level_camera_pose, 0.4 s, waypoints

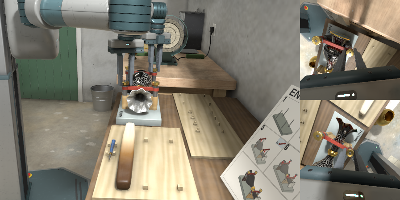R -81 300 1065, 1 100 1, -92 1 -39, 29. L 36 290 1278, 0 100 0, 85 0 53, 29. Base. Camera 1237, 2 33 94, 100 -5 0
R480575516501600501408501461029 L509572569500600500585500553029 B500500500

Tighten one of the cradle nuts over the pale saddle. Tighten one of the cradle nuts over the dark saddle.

R480575516500600501408500462039 L509572570500600500585500552039
